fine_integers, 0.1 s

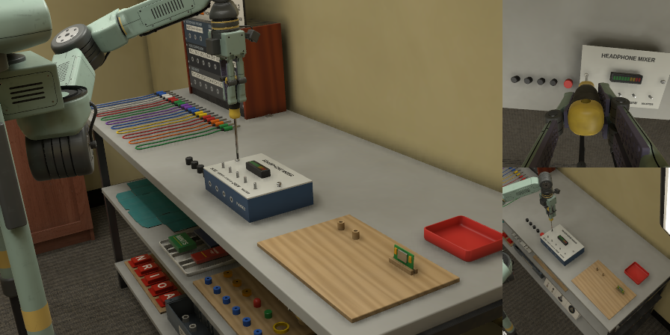R 665 136 227, 0 -1 -100, 3 -100 1, 30. Base. Camera -8 -1182 576, 44 83 -34, 86 -50 -8
66498,13586,22704,31344,485,-6,3033,0,0,0

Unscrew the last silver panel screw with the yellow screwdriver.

66489,13511,22706,30505,-7264,-39,1882,-2,4,0
